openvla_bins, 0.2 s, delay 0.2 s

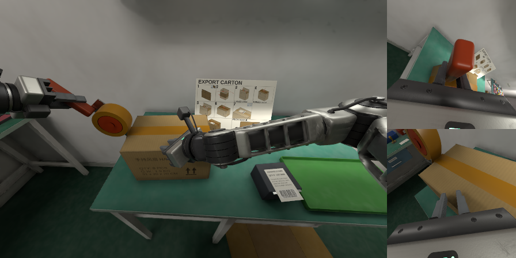R -83 53 413, -65 9 76, 61 -53 59, 23. L -359 -84 402, 37 -12 92, 80 -46 -38, 22. Base. Head 0 42. Camera 525, 0 -74 -67

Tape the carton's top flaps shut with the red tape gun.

128 128 128 128 128 128 46 118 128 129 127 128 128 0 128 128 128 128 128
